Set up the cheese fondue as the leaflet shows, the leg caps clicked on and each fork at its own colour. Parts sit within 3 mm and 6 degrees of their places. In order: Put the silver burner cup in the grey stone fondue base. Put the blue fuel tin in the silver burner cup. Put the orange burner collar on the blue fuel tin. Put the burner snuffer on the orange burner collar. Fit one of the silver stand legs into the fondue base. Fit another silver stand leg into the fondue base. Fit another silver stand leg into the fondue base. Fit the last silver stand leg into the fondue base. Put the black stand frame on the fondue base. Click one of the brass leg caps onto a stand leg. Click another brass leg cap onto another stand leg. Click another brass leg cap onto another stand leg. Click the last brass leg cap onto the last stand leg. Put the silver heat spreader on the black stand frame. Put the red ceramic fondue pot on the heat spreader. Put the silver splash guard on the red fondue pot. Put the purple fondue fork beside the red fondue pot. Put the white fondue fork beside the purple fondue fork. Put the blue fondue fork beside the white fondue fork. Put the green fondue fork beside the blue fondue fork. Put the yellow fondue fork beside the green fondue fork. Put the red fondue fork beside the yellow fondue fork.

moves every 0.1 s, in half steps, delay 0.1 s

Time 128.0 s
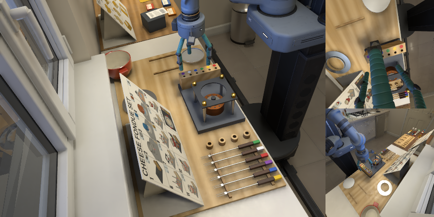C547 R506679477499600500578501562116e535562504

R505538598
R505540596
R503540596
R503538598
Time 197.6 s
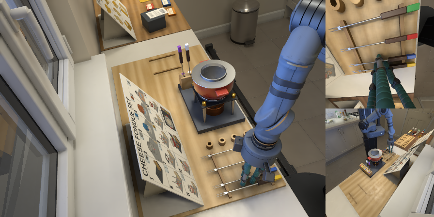C547 R539710357486599497572512569023e567584377

R501500502500500500477
hold
hold
hold
hold
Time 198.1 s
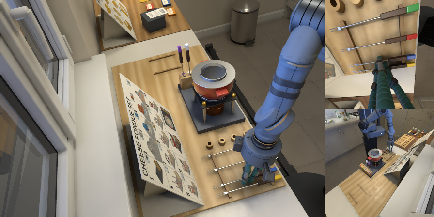C547 R539710357486599497572512569010e567584377

hold
hold
hold
hold
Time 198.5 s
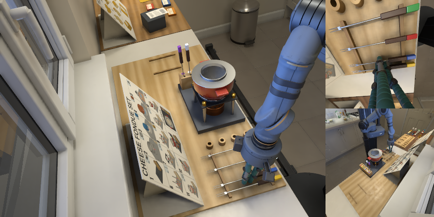C547 R539710357486599497572512569009e567584377

hold
R500484500
R498468501497502499500
R500452504489512496500
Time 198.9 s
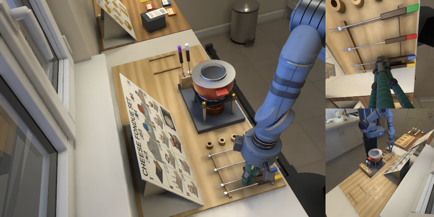C547 R539708357486599497572512569008e568583377

R499440507481520494500e502446544
R498434514479524493500
R499432521477526494500
R498430523474526493500
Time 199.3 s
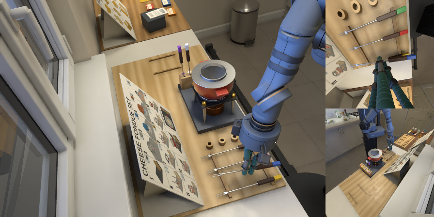C547 R538696359488598487580517557008e569572386

R499430525474526493500
R496432529472526494500
R494436534472526494500
R494436538474526493500
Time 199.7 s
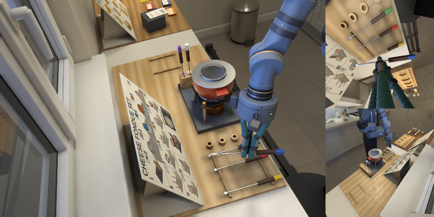C547 R538681365488595470591523535008e580566403

R494438543474526493500
R493444546474526493500
R493444548474526493500
R491446549474526493500
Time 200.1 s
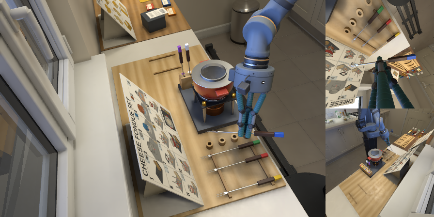C547 R537667374484588455597523512008e590562416

R492450551474526493500
R491450554474528493500
R492452555474526493500
R492454557474526493500
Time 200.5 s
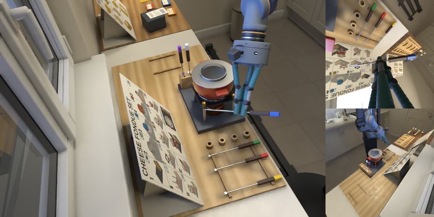C547 R535655385478578442598518487008e596560425

R491458558477526494500
R489458559475526494500
R490460561474526493500
R488462562474526493500
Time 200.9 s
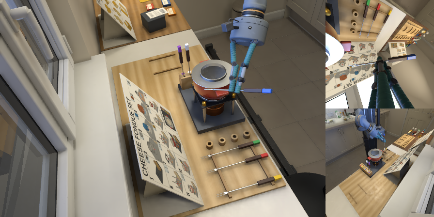C547 R533645398469568433593509465008e601561433

R489464563475526494500
R489468563475526494500
R486470567475526494500
R486472567474526493500
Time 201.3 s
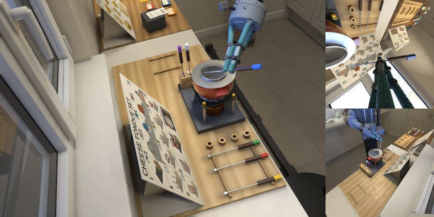C547 R531637412458556429585496447008e603562441

R485474570474528493500
R485478570475528494500e511518537
R485482570476526496500e510522538
R484484572475528494500e507520537
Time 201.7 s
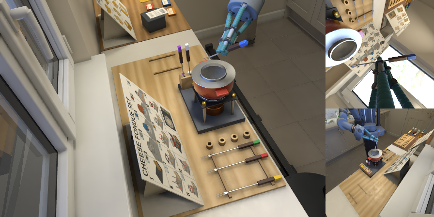C547 R528631428446544429572480433008e604566449

R483490573475528494500
R480494572475526494500
R480500572475528494500
R480508572477528494500
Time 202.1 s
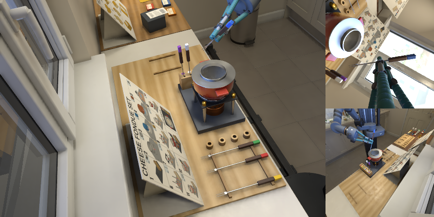C547 R524629444434533433556464426008e605571457

R479516571475528494500
R477526567475528494500
R477534562476528492500
R477544554477528494500
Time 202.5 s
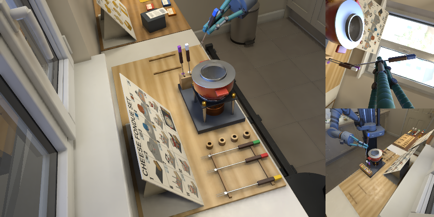C547 R519632460422524442539447425008e603577466

R478554546477528494500
R478562537476528492500
R478566528476528492500
R480566519476528492500e485536510
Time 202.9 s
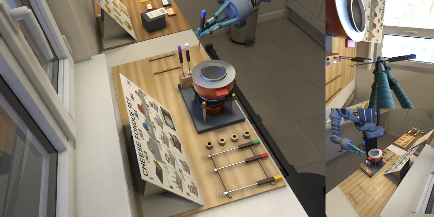C547 R515643470413518455521431431008e600585472

R483562511477528494500
R489552505477528494500
R491542500476526492500
R493528499484516495500
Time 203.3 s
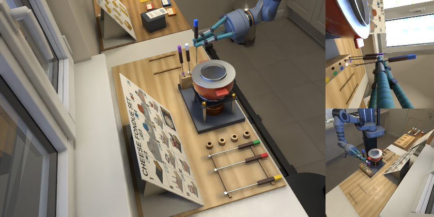C547 R511656474406515471505418442008e596593474

R496516500
R499508498
hold
R499500498
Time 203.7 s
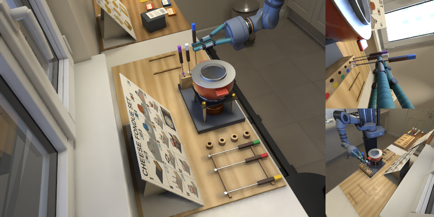C547 R510660474404515476499414448007e594595474

hold
hold
R501506502
R501512502
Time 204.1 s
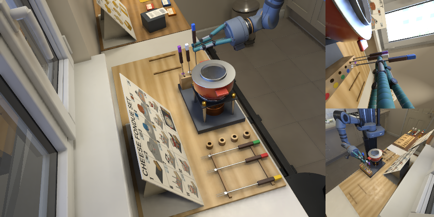C547 R510660474404515476499414448007e594595474

R500518500
R500524500
R500532500
R500538500
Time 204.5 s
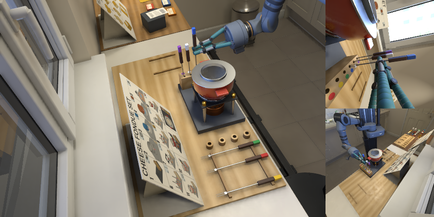C547 R510665474404515476499414448007e593598475

R500542500
R500544500
R500542500
R499536498
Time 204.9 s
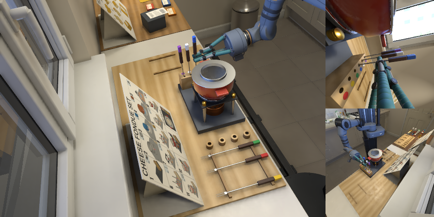C547 R510674474404515476499414448007e591606478

R499526498
R500516500
hold
hold
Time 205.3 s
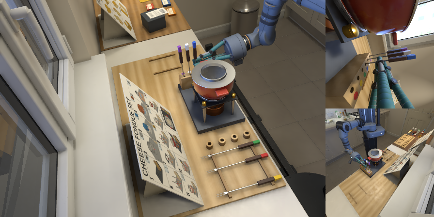C547 R510679474404515476499414448007e589612479

hold
R500500500500500500515
hold
hold
hold
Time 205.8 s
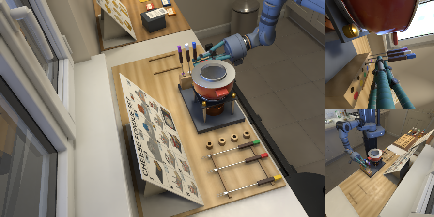C547 R510679474404515476499415448016e589612479

hold
hold
hold
hold
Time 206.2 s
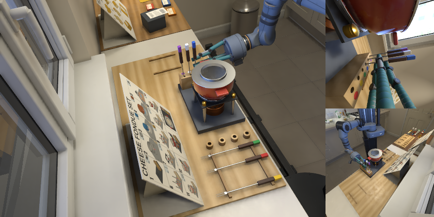C547 R510679474404515476499415448023e589612479

R513498505
R527496509
R545492514
R552490515501498502500
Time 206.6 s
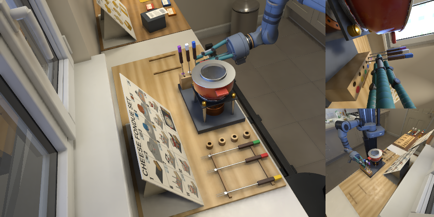C547 R514679475404515476499415448023e592611480

R538482508511488504500e543492506
R518474500521478505500
R513462494525474506500
R514452493525472506500
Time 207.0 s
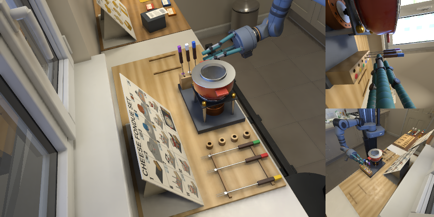C547 R521674476407516468507420440023e600609481

R516444488525472506500
R515442481524474508500
R516446474524474508500
R515450468526472507500
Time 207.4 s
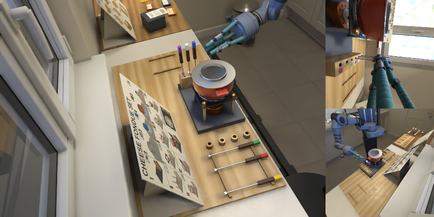C547 R524662473414519453524434429023e604600480

R515454462526472507500
R514458455523472506500
R511464450523472506500
R509470446523472506500
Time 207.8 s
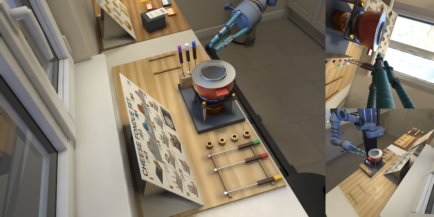C547 R528652464424526441542450424023e605590475

R509476442523472506500
R509480442524474508500
R508486440526472507500
R508490438525472506500
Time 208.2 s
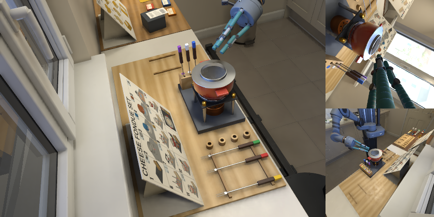C547 R530647451435535433559468426023e603582468

R505496437523472506500
R505500437523472506500
R506504439525472506500
R506506439525474506500
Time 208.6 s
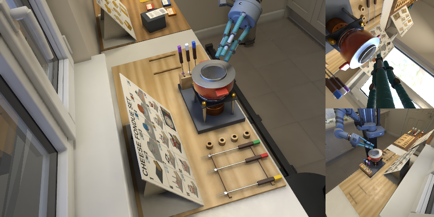C547 R531647438448546428575484435023e601575460

R503510438525474506500
R501514439525474506500
R502518441525472506500
R503518443525472506500
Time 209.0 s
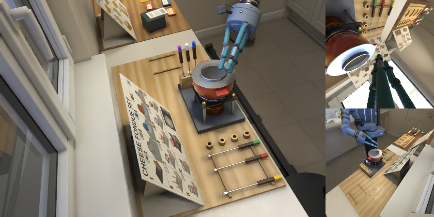C547 R532649424460558429586499450023e598570451

R504522445525474506500
R502526445525474506500
R500528446525474506500
R501532448525474506500
